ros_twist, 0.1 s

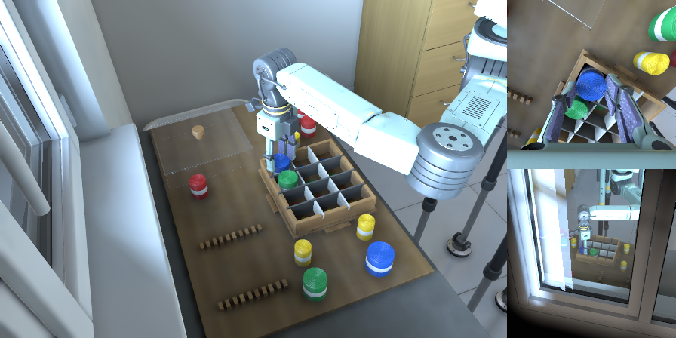R 664 -142 81, 0 0 -100, -89 -46 0, 48. Base. Camera 950 540 781, -22 -68 -70, -93 37 -7

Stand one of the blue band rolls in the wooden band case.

twist: {linear: {x: 0.000, y: 0.000, z: -0.007}, angular: {x: 0.00, y: 0.00, z: 0.00}}
gripper: {position: 0.040}
cmd_vel: {linear: {x: 0.000, y: 0.000}, angular: {z: 0.00}}
